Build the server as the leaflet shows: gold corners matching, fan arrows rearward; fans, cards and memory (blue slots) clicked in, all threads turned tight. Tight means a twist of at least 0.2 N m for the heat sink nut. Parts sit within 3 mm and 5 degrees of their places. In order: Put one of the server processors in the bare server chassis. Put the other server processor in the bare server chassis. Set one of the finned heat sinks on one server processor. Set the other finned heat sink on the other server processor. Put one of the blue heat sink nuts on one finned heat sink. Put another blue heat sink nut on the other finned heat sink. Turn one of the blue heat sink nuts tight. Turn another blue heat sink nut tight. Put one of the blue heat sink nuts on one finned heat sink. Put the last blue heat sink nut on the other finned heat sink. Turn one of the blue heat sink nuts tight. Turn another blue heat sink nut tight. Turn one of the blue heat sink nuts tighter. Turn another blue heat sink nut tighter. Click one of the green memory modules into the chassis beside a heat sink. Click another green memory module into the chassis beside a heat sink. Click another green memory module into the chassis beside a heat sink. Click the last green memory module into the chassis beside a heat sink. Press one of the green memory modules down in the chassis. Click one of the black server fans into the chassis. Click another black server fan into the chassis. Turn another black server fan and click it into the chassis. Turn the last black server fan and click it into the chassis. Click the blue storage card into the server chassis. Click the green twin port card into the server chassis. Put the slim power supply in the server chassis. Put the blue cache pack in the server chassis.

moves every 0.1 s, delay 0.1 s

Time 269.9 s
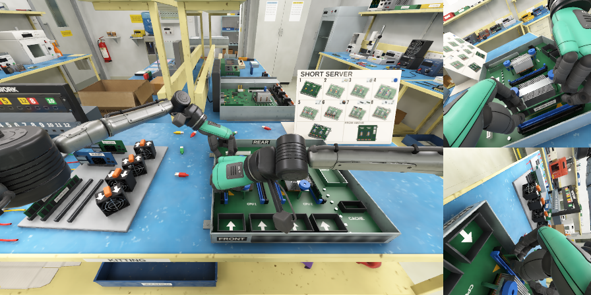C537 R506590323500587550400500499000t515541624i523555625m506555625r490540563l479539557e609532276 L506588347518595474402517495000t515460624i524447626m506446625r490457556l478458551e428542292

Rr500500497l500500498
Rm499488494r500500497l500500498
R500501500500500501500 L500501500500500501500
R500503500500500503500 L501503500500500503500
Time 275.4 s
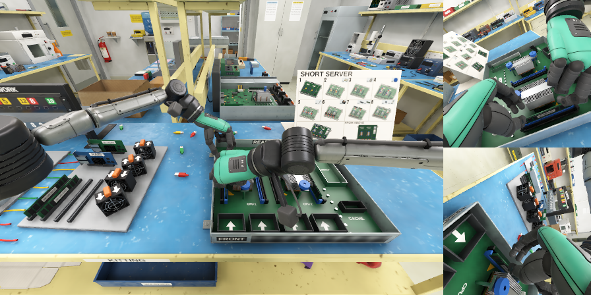C537 R506584324497587549400497499009t515535625i524558625m506559626r490539565l478539559e610531274 L502579345515596477401513491009t515465625i524441626m506441626r490459565l478461558e423538291

R517472517500503497500 L442491477505485504500r500501501l501500501
R515483515500503498500 L441495476505484504500
R510493509 L443497475505484505500
L443497476504484505500
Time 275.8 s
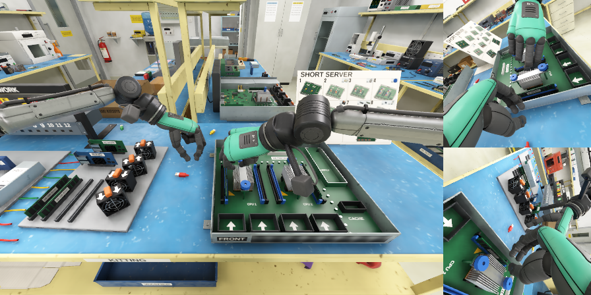C537 R513574330501587549400499504009t515535625i524558625m506559626r490540566l479539559e612527271 L478576336513598488405509470009t515465625i524441626m506441626r490460566l479461560e399532275

R501500500500500499500 L443497476504485505500e462497447
L442497476504485506500e469499447
L443497477503484506500
L446497478502485506500
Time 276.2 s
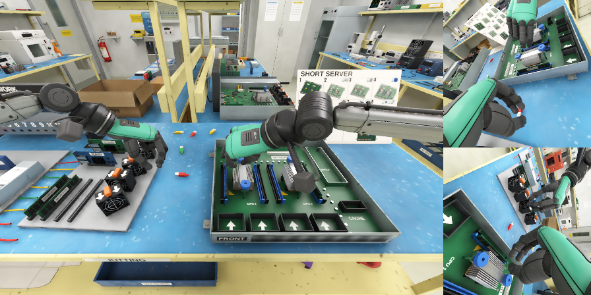C538 R514574330502587549400500504009t515535625i524558625m506559626r490540566l479539559e613526271 L455575327507600497414505449009t515465625i524441626m506441626r490460566l479461560e382530253

L455498482502488506500
L466498486501491505500
L481499493500495503500
hold
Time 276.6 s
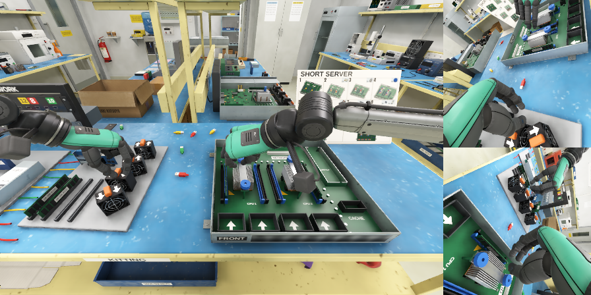C537 R514574330502587549400500504009t515535625i524558625m506559626r490540566l479539559e613526271 L437574320501600500424501435009t515465625i524441626m506441626r490460566l479461560e376534234

L499500500
hold
hold
B500503500
B499508500
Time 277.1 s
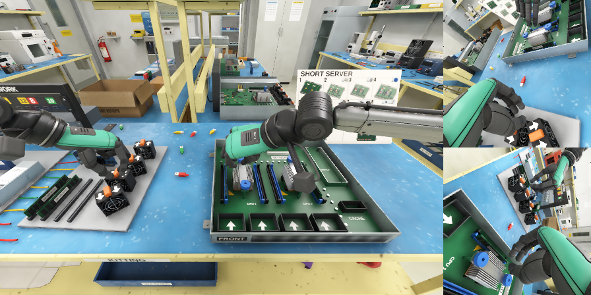C538 R514574330502587549400500504009t515535625i524558625m506559626r490540566l479539559e613526271 L436574319500600500424500435009t515465625i524441626m506441626r490460566l479461560e376534233

B498514500
B497519500
B496525500
B495530500
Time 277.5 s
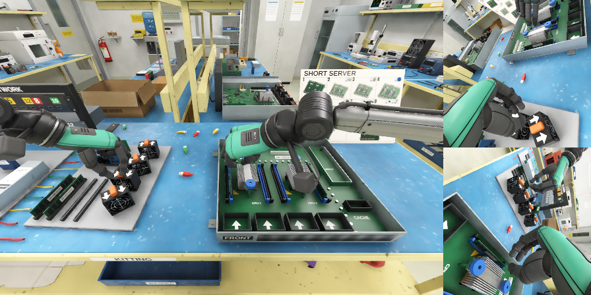C538 R513574330502587549400500504009t515535625i524558625m506559626r490540566l479539559e612526271 L436574319500600500424500435009t515465625i524441626m506441626r490460566l479461560e375534233

B494535499
B494539499
B493544500
L499500500 B492548500
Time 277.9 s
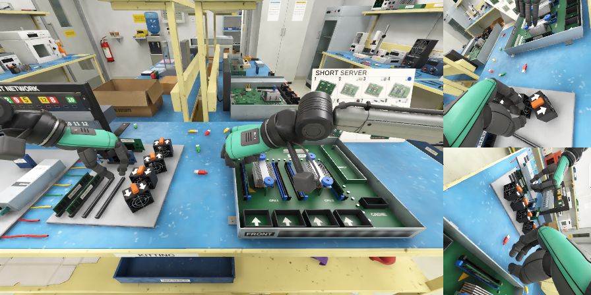C538 R513574330502587549400500504009t515535625i524558625m506559626r490540566l479539559e612526271 L436574319500600500424500435009t515465625i524441626m506441626r490460566l479461560e375534233

B492551500
B492553500
B491556500
B491558499
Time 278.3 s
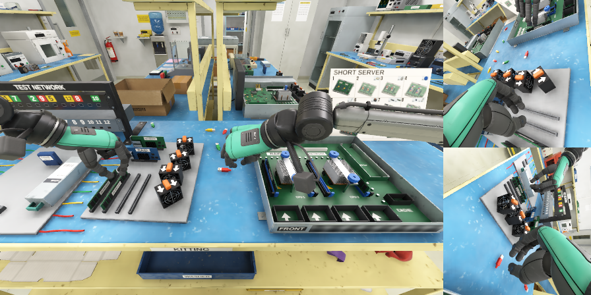C537 R514574330502587549400500504009t515535625i524558625m506559626r490540566l479539559e613526271 L437574320500600500424500435009t515465625i524441626m506441626r490460566l479461560e376534233

B491559499
B491560500
B490560500
B490560500
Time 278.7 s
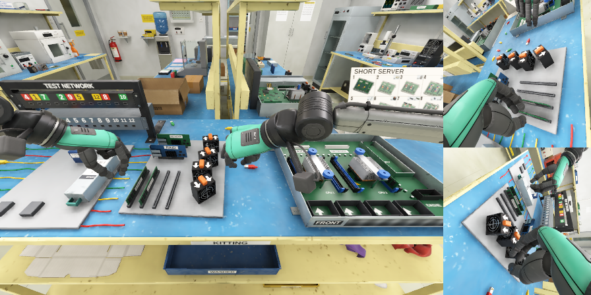C538 R514574330502587549400500504009t515535625i524558625m506559626r490540566l479539559e613526271 L437574319500600500424500435009t515465625i524441626m506441626r490460566l479461560e376534233

B491559500
B491557500
B491554499
B492552499
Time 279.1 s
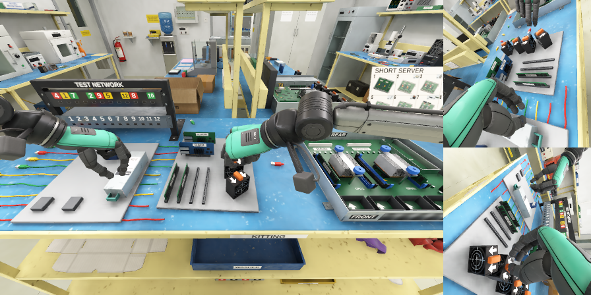C537 R514574330502587549400500504009t515535625i524558625m506559626r490540566l479539559e613526271 L437574320500600500424500435009t515465625i524441626m506441626r490460566l479461560e376534233

B493549500
B493546500
B493541500
B494537500
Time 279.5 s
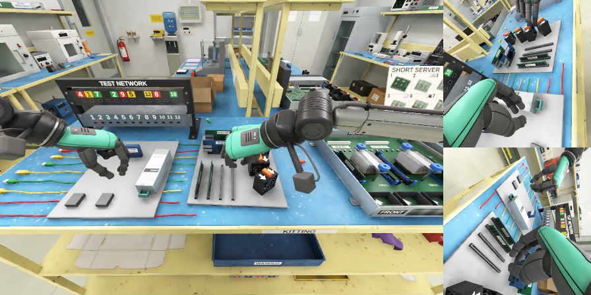C538 R514574330502587549400500504009t515535625i524558625m506559626r490540566l479539559e613526271 L437574319500600500424500435009t515465625i524441626m506441626r490460566l479461560e376534233

B495532500
B496527500
B497521500
B497516500
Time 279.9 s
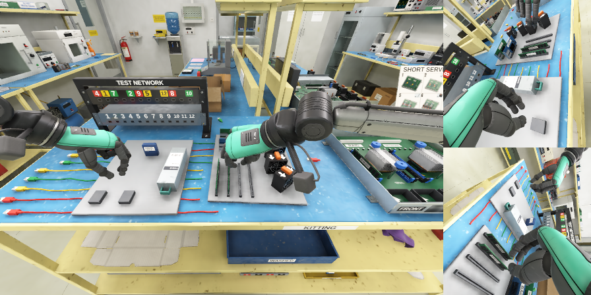C537 R514574330502587549400501504009t515535625i524558625m506559626r490540566l479539559e613526271 L437574320500600500424500435009t515465625i524441626m506441626r490460566l479461560e376534233

B498511500
hold
hold
hold
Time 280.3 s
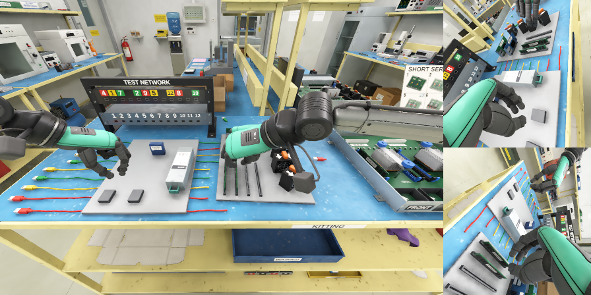C537 R514574330502587550400501504009t515535625i524558625m506559626r490540566l479539559e613526271 L437574320500600500424500435009t515465625i524441626m506441626r490460566l479461560e376534233

hold
hold
hold
R499513498t500497500i500503500m500503500
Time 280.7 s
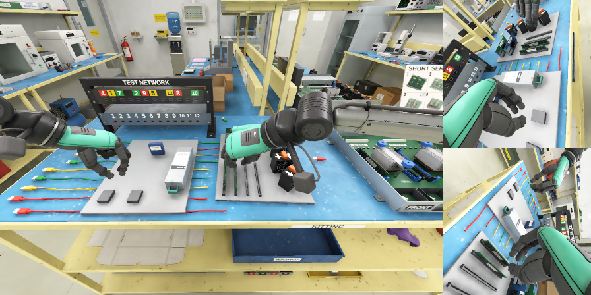C538 R514574330502587549400500504009t515535625i524558625m506559626r490540566l479539559e612526271 L436574319500600500424500435009t515465625i524441626m506441626r490460566l479461560e375534233

R499527497
R499533497500499500500
R499528498501499501500
R500517498
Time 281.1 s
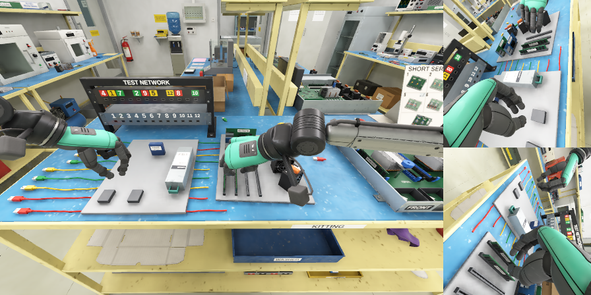C538 R513583330502587549400500503014t515532625i524561625m506561626r490540566l479539559e612530272 L437574319500600500424500435009t515465625i524441626m506441626r490460566l479461560e376534233

hold
hold
hold
R500507501
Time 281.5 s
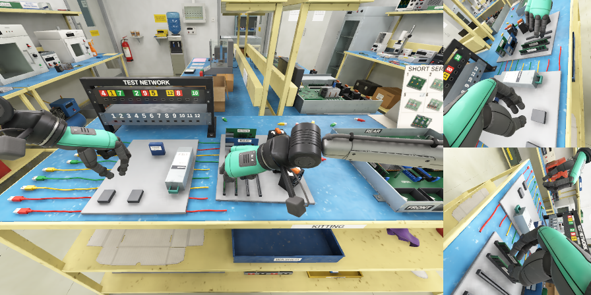C537 R513587329501587550400500503015t515532625i524561625m506562626r490540566l479539559e613532272 L437574319500600500424500435009t515465625i524441626m506441626r490460566l479461560e376534233

R500514502500501499500
R500519501
R500519500e499505502
R500516500e498504502
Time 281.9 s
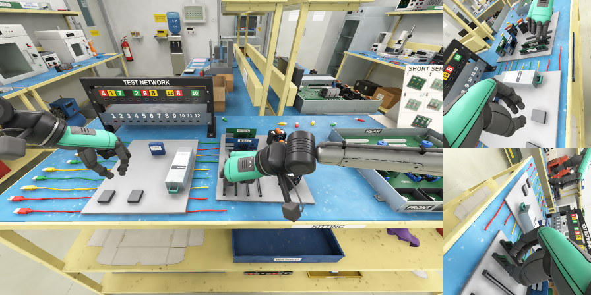C538 R513593330502587550400501504015t515532625i524561625m506562626r490540566l479539559e612534273 L437574319500600500424500435009t515465625i524441626m506441626r490460566l479461560e376534233

R500511500
R500507500
hold
hold
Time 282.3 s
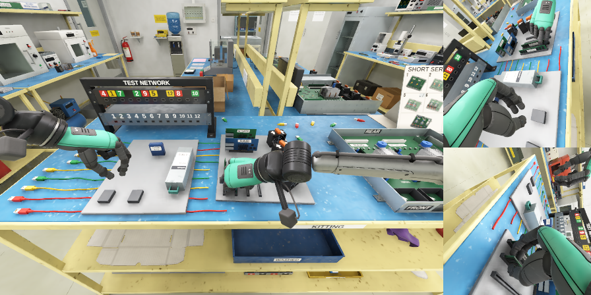C537 R513598330502587550400501504015t515532625i524561625m506561626r490540566l479539559e611536273 L437574320500600500424500435009t515465625i524441626m506441626r490460566l479461560e376534233

hold
Rt500506500i500495500m500495500 L513497507499504498500t500503500i500497500m500497500
L528494515499508496500
Rt500506500i500494500m500494500 L542492522498512495500
Rt500505500i500494500m500494500 L549491526498514494500
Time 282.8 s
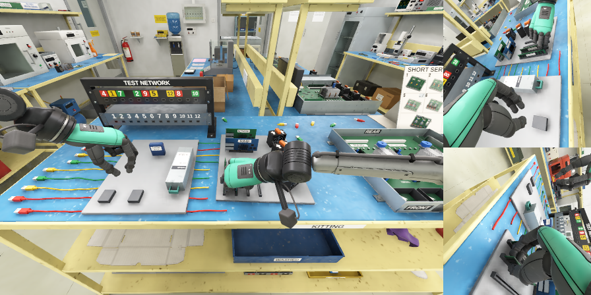C537 R513598330502586550400501504007t515536625i524558626m506558626r490540566l479539559e612536274 L442573323503600499420502439013t515467625i524439625m506439626r490460566l479461560e377533239

Rt500505500i500494500m500494500 L553491528497515494500
R500498500t500505498i499498499m500498498 L553490528497515494500e531491554
R500492500t501515494i498494497m499494496r500500498l500500498 L553491528496515494500
R500483500t503524489i497490495m499490494r500500497 L553490529497515493500
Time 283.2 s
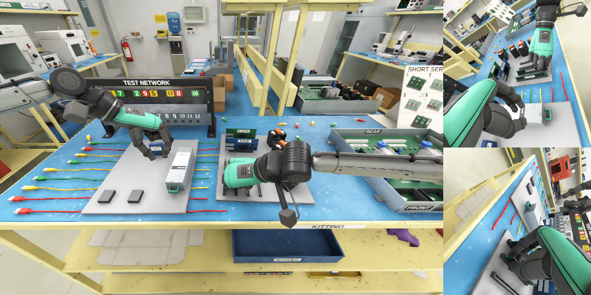C537 R513597330502587550400501504001t515538625i525554626m506554626r490540566l479539559e611536273 L463569333510599493410506458015t515468625i524438626m506438626r490460566l479461560e387529261

R499470498t503525489i497489495m499488494l501500497 L554491528496515494500
R495461495i497488495m499487493r500500497 L554490528496515494500e557502546
R488457490500499500500r500500497l501501498e496480502 L553490528496515495500e565501541
R482459485500498499500l501501498e492479505 L550490527496514495500e572501535
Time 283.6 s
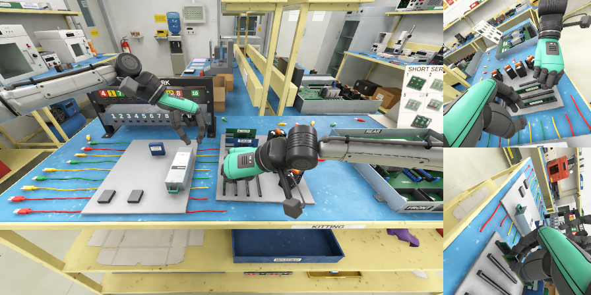C538 R512586329502586550400500504000t515540624i523554625m506554625r490540563l479540556e612531272 L485565345516597483403512478015t515468625i524438626m506438626r490460566l479461560e407530282

R480467484500497499500r500500497l500500498 L543492522496511496500
R483478486l500500498 L532494516497508497500
R490489491500499500500 L517497509499505499500
Rr500501498l500501498 L505499504
